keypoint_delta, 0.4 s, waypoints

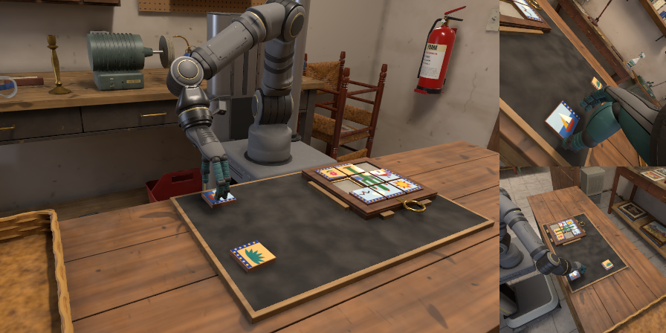R -54 324 627, 0 100 0, 51 0 -86, 60, tips 12 3 105, 18 76 105, 3 75 105. Base. Camera 372, 2 41 91, 100 -5 0

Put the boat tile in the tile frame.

R500524499497499505501499497t500499500i500500500m500500500 B500500500
